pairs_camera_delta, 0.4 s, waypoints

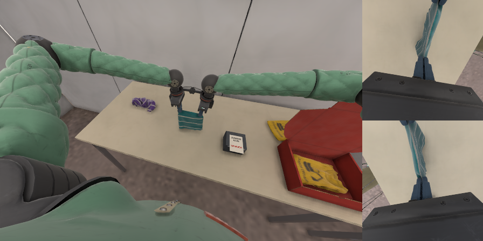R 114 -39 715, -10 61 79, 28 -74 61, 2. L -6 -66 739, 12 65 75, -28 75 -61, 2. Base. Head 17 49. Camera 713, 0 -65 -76

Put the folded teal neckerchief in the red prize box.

R: position x=-5 y=-45 z=-93 rotation rx=+6.8 ry=+1.8 rz=-1.0 grip=+1 | L: position x=-5 y=-46 z=-92 rotation rx=+6.7 ry=+1.9 rz=-1.1 grip=+1 | base forward=+0 left=+0 turn_left=+0.0 | head pan=-0.1 tilt=+0.0
